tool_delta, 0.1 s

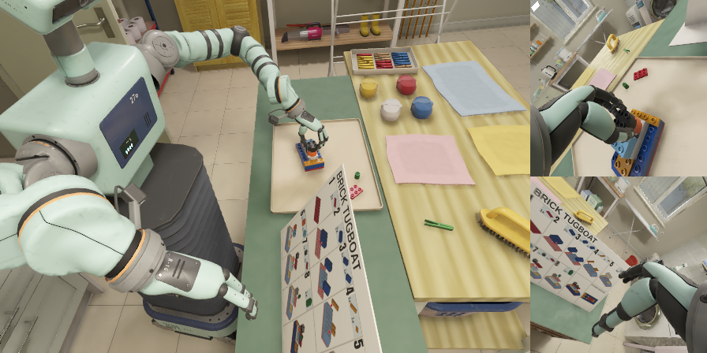R -111 396 150, -1 100 0, 98 1 -22, 81, tips 13 -10 103, 18 89 104, 3 90 105. L 76 662 719, 1 100 -7, -95 3 32, 29, tips 13 -17 104, 22 -58 106, 5 -59 105. Base. Camera 748, -8 74 67, 99 11 0

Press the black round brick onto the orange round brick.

R500499500500500500500 L502499486500500500511t500507500i499492500m500492500 B500500500
